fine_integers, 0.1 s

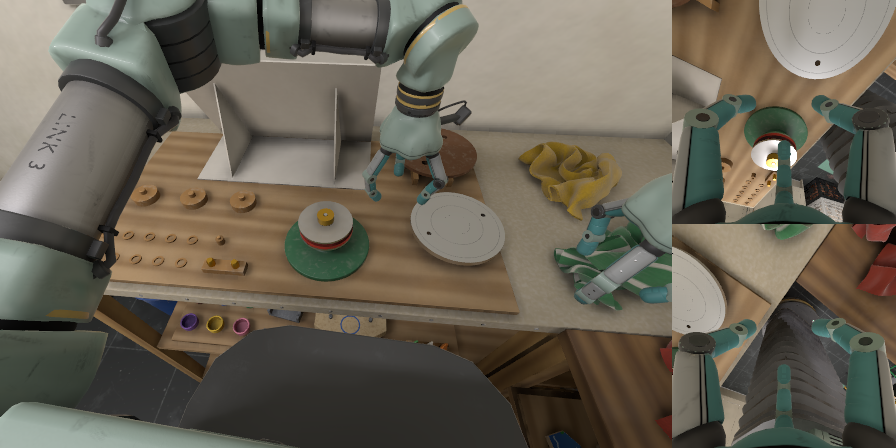R 325 -297 1040, -1 1 -100, -99 -15 0, 72, tips 0 -43 146, 38 22 146, -38 22 146. L 495 -51 1001, 1 0 -100, -49 -87 0, 72, tips 0 44 146, 38 -22 147, -38 -22 146. Base. Head 8 50. Camera 102 4 1357, 63 9 -77, 14 -99 -1
32549,-29705,103965,-23838,20434,134,7153,0,-4343,14634,3805,2188,14633,-3809,2198,14640,49505,-5124,100106,30392,-7893,119,7193,0,4366,14649,3813,-2210,14669,-3842,-2178,14644,0,0,0,1399,8738

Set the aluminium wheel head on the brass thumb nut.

32558,-29614,103995,-23849,20444,106,7190,0,-4369,14638,3832,2214,14637,-3837,2223,14644,49545,-4992,100111,30371,-7878,126,7205,0,4352,14647,3770,-2221,14661,-3846,-2192,14637,582,-2488,293,1394,8737
